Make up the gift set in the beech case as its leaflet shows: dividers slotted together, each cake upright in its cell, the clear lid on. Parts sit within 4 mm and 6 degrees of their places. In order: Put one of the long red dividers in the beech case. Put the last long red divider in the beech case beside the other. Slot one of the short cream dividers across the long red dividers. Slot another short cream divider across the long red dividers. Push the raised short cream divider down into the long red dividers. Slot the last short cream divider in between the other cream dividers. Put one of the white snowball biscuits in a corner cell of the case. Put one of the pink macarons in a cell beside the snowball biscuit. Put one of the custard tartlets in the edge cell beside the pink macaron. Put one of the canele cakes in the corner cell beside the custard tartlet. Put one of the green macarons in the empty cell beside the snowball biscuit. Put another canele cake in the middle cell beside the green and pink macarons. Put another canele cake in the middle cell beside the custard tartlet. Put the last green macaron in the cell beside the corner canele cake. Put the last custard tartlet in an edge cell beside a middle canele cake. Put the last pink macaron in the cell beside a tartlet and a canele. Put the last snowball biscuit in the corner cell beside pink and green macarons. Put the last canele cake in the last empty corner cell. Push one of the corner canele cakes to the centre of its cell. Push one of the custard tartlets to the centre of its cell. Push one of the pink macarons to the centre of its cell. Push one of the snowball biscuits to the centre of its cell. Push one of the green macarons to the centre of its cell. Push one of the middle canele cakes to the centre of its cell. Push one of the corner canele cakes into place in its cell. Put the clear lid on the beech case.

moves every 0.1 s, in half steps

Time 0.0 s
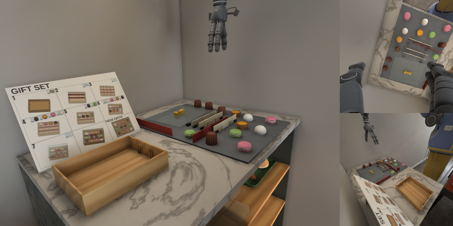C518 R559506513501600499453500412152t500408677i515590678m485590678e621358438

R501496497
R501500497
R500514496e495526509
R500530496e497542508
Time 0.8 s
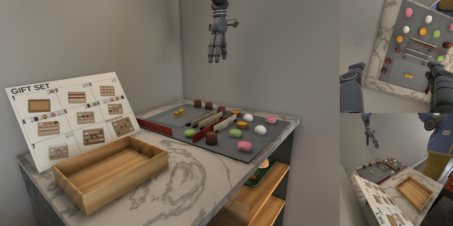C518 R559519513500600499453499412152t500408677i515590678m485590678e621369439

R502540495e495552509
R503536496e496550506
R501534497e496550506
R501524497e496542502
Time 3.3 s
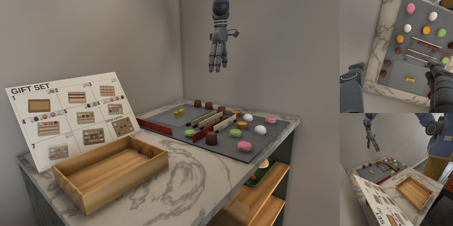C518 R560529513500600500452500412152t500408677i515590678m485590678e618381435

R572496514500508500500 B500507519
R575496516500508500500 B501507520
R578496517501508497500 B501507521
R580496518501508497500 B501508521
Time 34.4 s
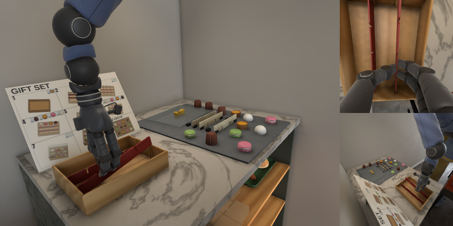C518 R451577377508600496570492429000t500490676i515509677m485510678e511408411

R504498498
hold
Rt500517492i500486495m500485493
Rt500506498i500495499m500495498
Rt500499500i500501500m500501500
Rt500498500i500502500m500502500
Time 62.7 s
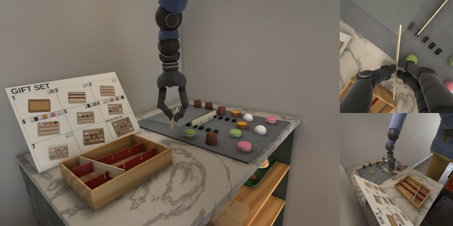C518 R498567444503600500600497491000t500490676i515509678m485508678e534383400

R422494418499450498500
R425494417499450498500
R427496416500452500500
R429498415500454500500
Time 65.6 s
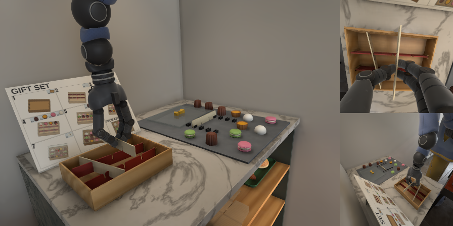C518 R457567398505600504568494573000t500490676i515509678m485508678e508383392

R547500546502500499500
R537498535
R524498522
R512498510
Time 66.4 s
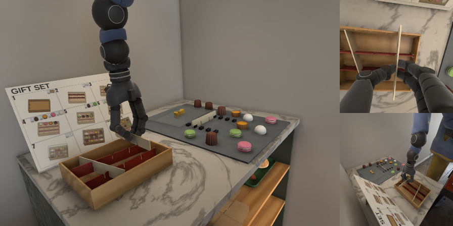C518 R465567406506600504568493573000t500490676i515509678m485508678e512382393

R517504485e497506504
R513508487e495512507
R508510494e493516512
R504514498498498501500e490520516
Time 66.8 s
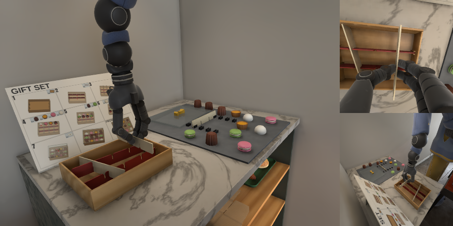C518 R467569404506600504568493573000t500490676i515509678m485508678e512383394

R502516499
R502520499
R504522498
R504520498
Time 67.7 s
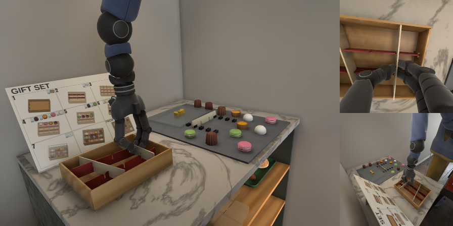C518 R468577404505600504567494574000t500490676i515509678m485508678e509389398

hold
hold
R504510498
R504522498
R502530499
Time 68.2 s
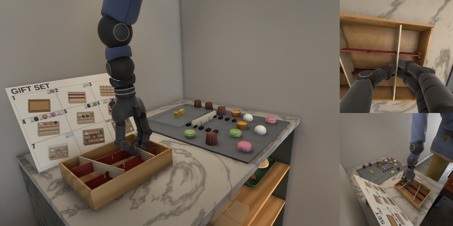C518 R468579404505600504567494574000t500490676i515509678m485508678e508391399

R501526497
R502514499
R502502499
hold
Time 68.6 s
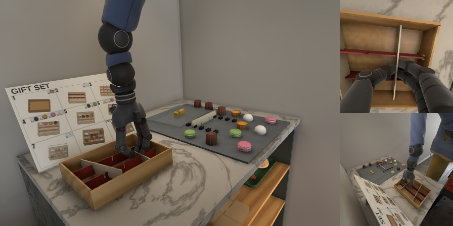C518 R467583404505600504567494574000t500490676i515509678m485508678e507395401

hold
Rt500512495i500491496m500490496
Rt500499500i500499500m500499500
Rt500498500i500501500m500501500
Rt500497500i500503500m500503500
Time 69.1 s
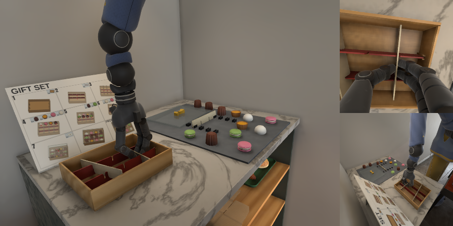C518 R467583404505600504567494574000t500487676i515511678m485510678e507395401

Rt500497500i500504500m500504500
Rt500493500i500507500m500509500
R504496498
Rm500505500
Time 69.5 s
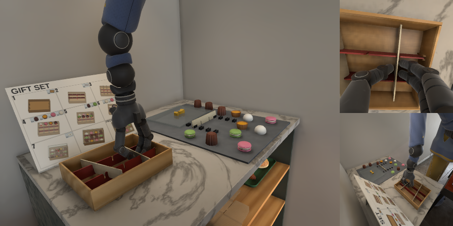C518 R467584404505600504567494574014t500481676i515517678m485518678e507395402

hold
Ri500501500
R502490499
R504476498
R501454497
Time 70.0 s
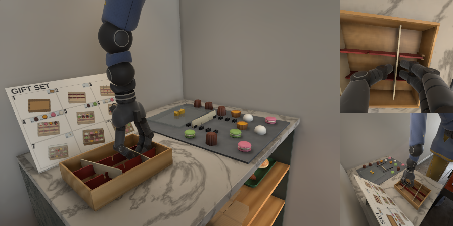C518 R468582404505600504567494574015t500480676i515518678m485518678e508393401

R496434493
R486438480t500500501e505460469
R469458464500496500500e486480476
R455480449500490500500
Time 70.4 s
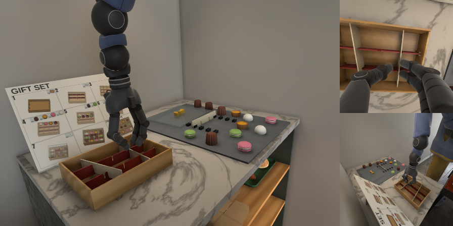C518 R464570400505600504566494575016t500480677i515518678m485518678e509384394

R444494441500486500500
R442498437500486500500
R444498436500486500500
R452496443500490500500
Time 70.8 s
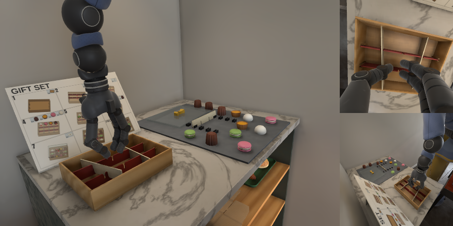C518 R451570388505600505558493581016t500480677i515518678m485518678e500386391

R465496457498494501500
R480496474498496501500
Re487506500
hold
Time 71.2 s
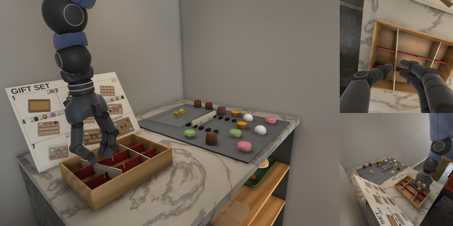C518 R446570382505600505555494583016t500480677i515518678m485518678e496387390

hold
hold
R500510500
R499524498502502499500
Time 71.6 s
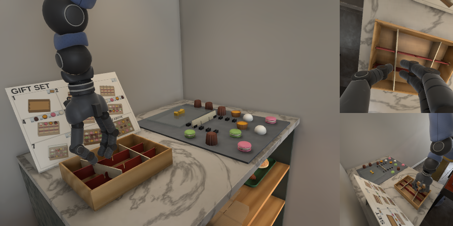C518 R446571382505600504555494583016t500480677i515518678m485518678e495388390

R499534498
R502534499
R504530498
R505524497
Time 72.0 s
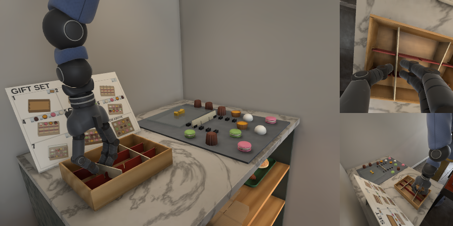C518 R446579382505600505556493583015t500480677i515518678m485518678e491394393

R504512498
hold
hold
hold
Rt500506500i500495500m500495500
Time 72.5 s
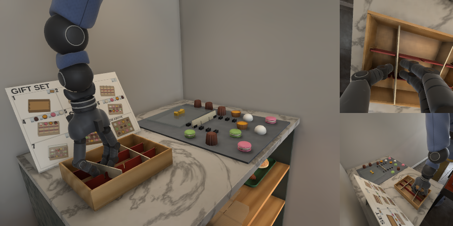C518 R446580382505600505556493583015t500480677i515518678m485518678e490396394

hold
Rt500506500i500495500m500494500
Rt500506500i500495500m500494500
Rt500506500i500495500m500494500
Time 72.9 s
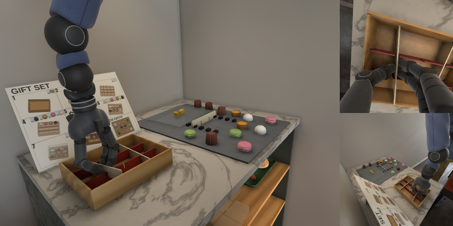C518 R446581382505600505556493583002t500487677i515512678m485512678e490396394

Rt500501500i500495500m500494500
R502496499500504500500t500502499i500499500m500498500
R501496497500508500500t500511495i500493497m500492496
R498496496500512500500t500521490i500487494m500486493
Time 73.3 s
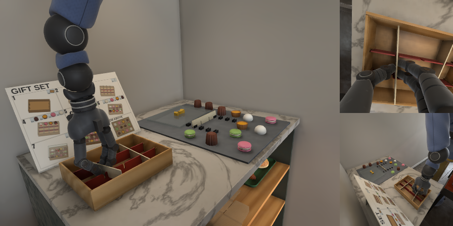C518 R446580382506600505559493580000t500489677i515510678m485510679e490396394

R497496495500514500500t500527486i500482491m500481490
R497496495500516500500t500525486
R497496495501518502500m500479490
R499496494503514501500e494508501
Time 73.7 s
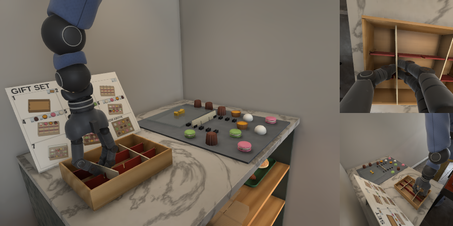C518 R445581381506600504568493573000t500490676i515509677m485510678e491397395

R500496496503508501500
R503500496504502503500
R504504498503500505500
R504504500503500505500
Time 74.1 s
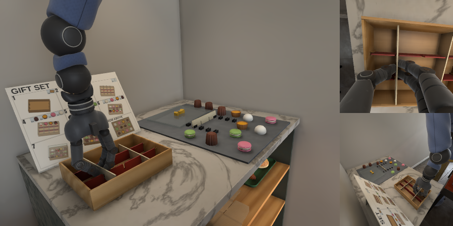C518 R444581381504600506570493571000t500490676i515509677m485510678e490398395

hold
hold
hold
R503500496503500501500
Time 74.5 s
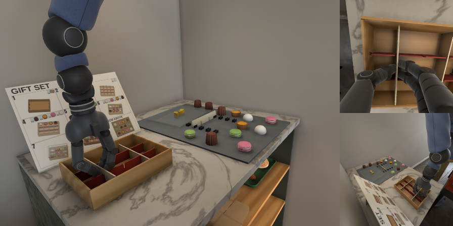C518 R444582381503600507570493571000t500490676i515509678m485510678e490398395

R504504496505502502500
R504506496504502504500
R503506496505500506500
R503504496
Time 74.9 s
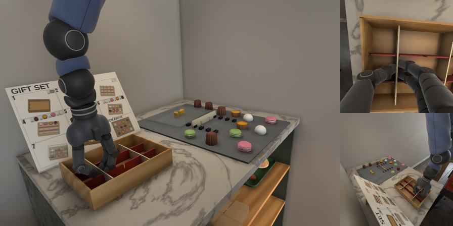C518 R445584381500599511570492571000t500490676i515509678m485510678e489399395

R503502496
R503500496501500502500
hold
R504498498
hold
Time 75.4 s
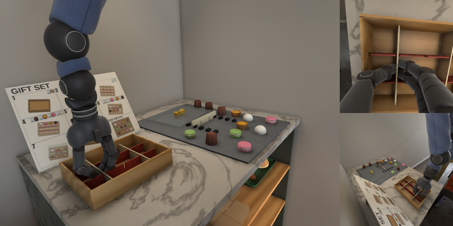C518 R445584381500599511570492571000t500490676i515509678m485510678e488400395

Rt500518491i500487494m500484492
Rt500506497i500495498m500494498
Rt500499500i500501500m500501500
Rt500498500i500502500m500502500
Rt500497500i500503500m500504500
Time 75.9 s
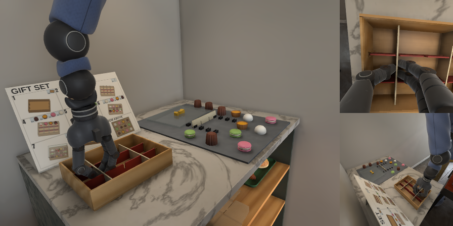C518 R445584381500599511570492571001t500488677i515511678m485511679e488400395

Rt500497500i500504500m500505500
Rt500492500i500508500m500509500
Ri500506500m500509500
Rt500495500m500508500
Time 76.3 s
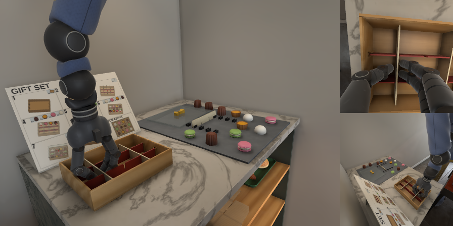C518 R445584381500599511570492571015t500481677i515518678m485518678e488400396

Rm500506500
R504494498
R502480499
R504462498
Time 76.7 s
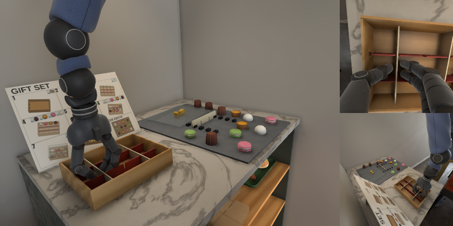C518 R445582381500599511570492571018t500480677i515518678m485522678e489399395

R506440504m500499500e524456481
R515430513500502500500m500497500
R533444535500508500500m500496500
R553472558500516500500
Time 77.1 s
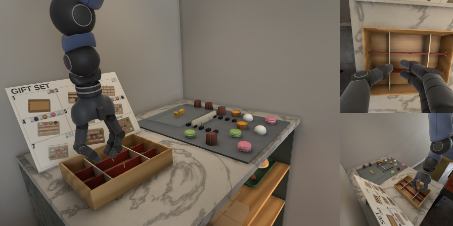C518 R450570386500599511573493568017t500480677i515518678m485520678e498388392

R569490582497526499500e559490520
R579496592497532499500e560494522
R585496594497538499500e563496523
R585496594498542501500e558498523
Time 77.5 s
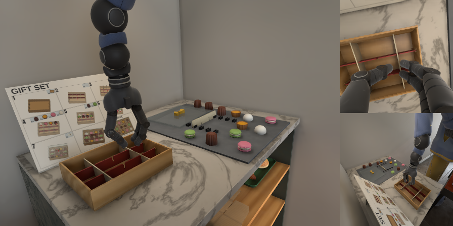C518 R466570405502600508588494548016t500480677i515518678m485519678e513385396

R585496596498544501500e554502520
R587496595498546501500e553504521
R585498596498550501500e551510522
R585498596498552501500
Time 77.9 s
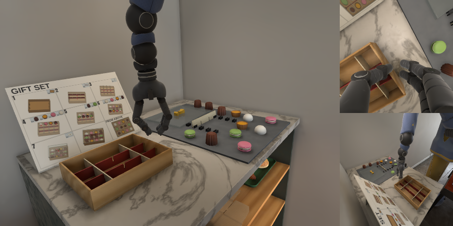C518 R484570426503600505599496514016t500480677i515518678m485519678e525384399

R586498598498552501500
R585496596499552503500
R585496594499550503500
R587496595499550503500
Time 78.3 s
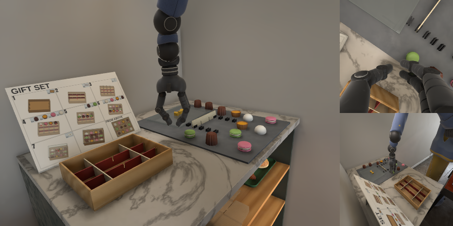C518 R502570446503600502597498476016t500480677i515518678m485519678e538386403

R587496595499548503500
R587496595499546503500
R585496594499542503500
R585496594501538502500
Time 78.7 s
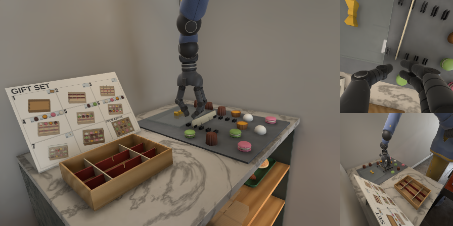C518 R520570467501600500584499446016t500480677i515518678m485519678e549390407

R580498590501534502500
R574498582501528502500
R554496560503518501500
R534496537502510499500
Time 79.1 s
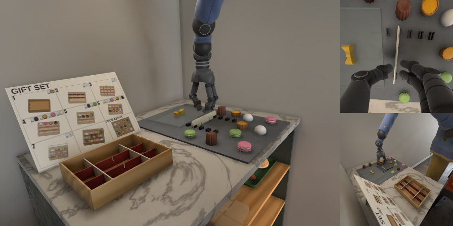C518 R534570482500600500573500432016t500480677i515518678m485519678e556395410

R514496515502504499500
hold
hold
hold
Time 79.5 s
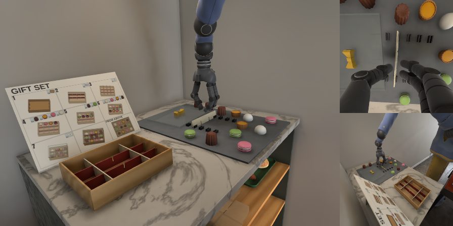C518 R535570483500600500572500431016t500480677i515518678m485519678e556396411

hold
hold
hold
R498498496
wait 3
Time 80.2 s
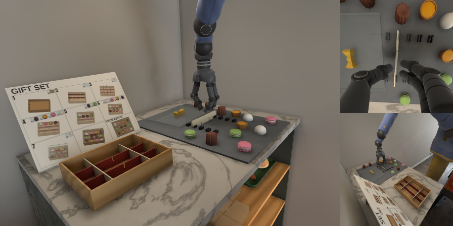C518 R535570483500600500572500431016t500480677i515518678m485519678e556396411

R499510498t500501500
R499526498
R499540498
R497544499
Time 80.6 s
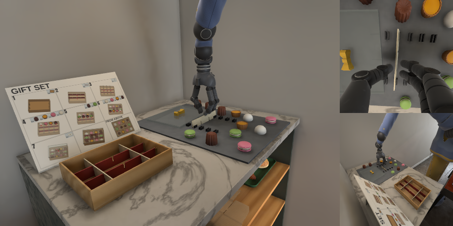C518 R535575483500600500572500431015t500481677i515518678m485519678e555400413

R499540498
R501530497
R501514497
hold
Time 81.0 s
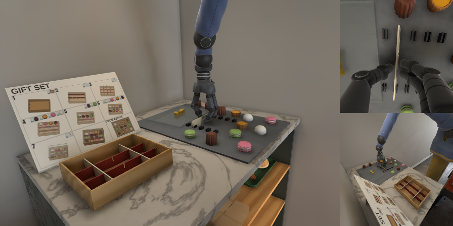C518 R535583484500600500572500431015t500481677i515518678m485519678e554404416

hold
hold
Rt500506500i500496500m500495500
hold
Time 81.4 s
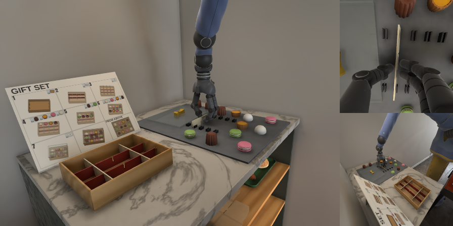C518 R535583483500600500572500431011t500483677i515517678m485517678e554405416

Rt500506500i500496500m500495500
Rt500506500i500496500m500495500
Rt500506500i500496500m500495500
Ri500496500m500495500
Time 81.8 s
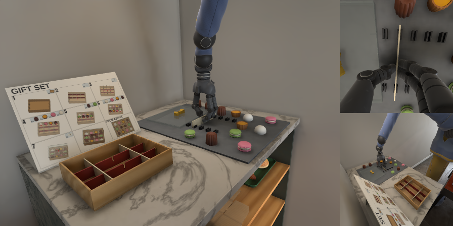C518 R535583483500600500572500431001t500489677i515513678m485512679e554405416

R499490498t500500499i500495500m500500499
R499480498t500506497i500497499m500495498
R501464497t500516492i500490495m500488494
R501446497t500524487i500484492m500482492
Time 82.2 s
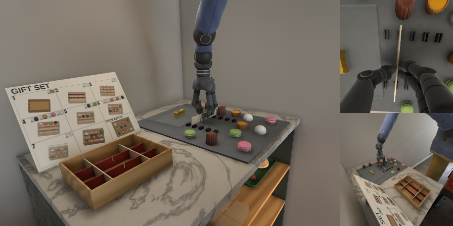C518 R535578484500600500572500431000t500491676i515512678m485511678e555402415

R501440497t500525486i500482491m500481491
R501452497t500523487
R500470500
hold
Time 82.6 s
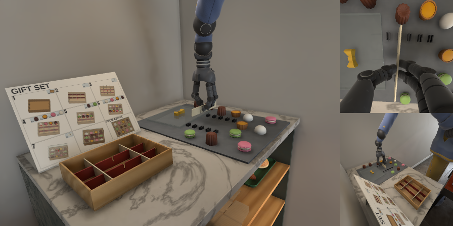C518 R535569483500600500572500431000t500492676i515511678m485511678e556395410

hold
hold
hold
hold
hold
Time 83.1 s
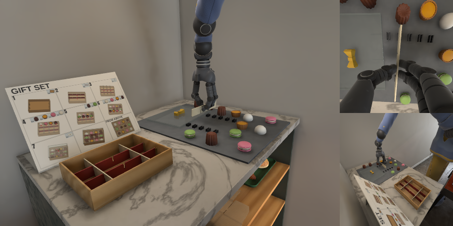C518 R535570484500600500572500431000t500492676i515511678m485511678e556395410

R503494496
hold
hold
hold
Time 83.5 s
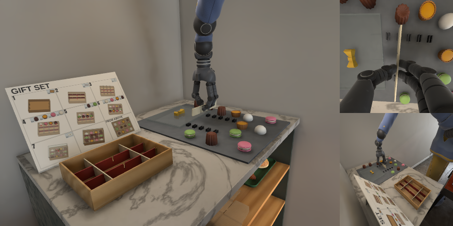C518 R535569483500600500572500431000t500492676i515511677m485511678e556395410

R488496486500498500500
R473496469500492500500
R450496444500482500500e479496497
R433496424499472498500e470490493
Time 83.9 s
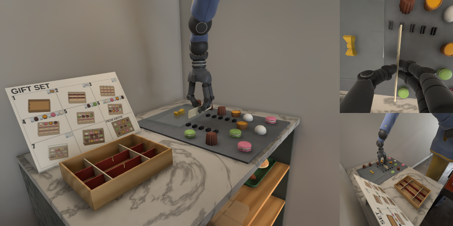C518 R527569475500600500579500438000t500492676i515511677m485511678e554393409

R423496413499466498500e458488492
R421496412499460498500
R421496412497456499500
R421496412497452499500
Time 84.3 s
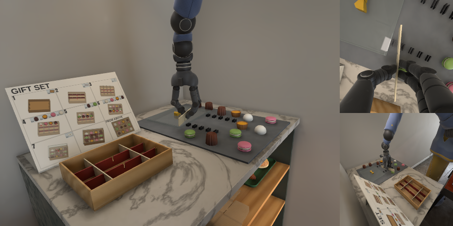C518 R511569457502600500593498464000t500492676i515511677m485511678e545388405

R421496412498450501500
R420496410497448499500
R422494409497446499500
R423496411499444498500
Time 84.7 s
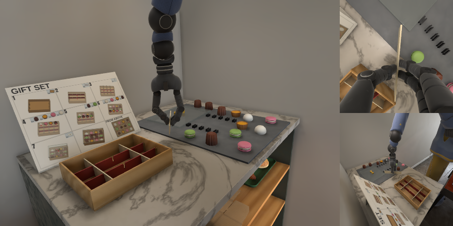C518 R493568438503600500600497503000t500492676i515511677m485511678e533384401

R423496411500446500500
R423496411499448498500
R423494411499448498500t500522488i500481491
R423496411497450499500
